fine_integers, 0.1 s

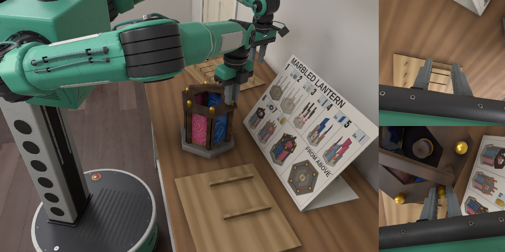R 583 0 194, 0 0 -100, 71 70 0, 15. L 652 275 194, -2 0 -100, -75 -66 1, 33. Base. Camera 599 -825 740, -14 77 -63, 98 18 1
58251,10,19443,12077,28972,-10,1492,65222,27479,19413,28547,-13015,-230,3324,0,0,0

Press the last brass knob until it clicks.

58298,1,19743,12079,28978,-31,2492,65169,27475,19448,28554,-13017,-228,3324,6,-11,-5
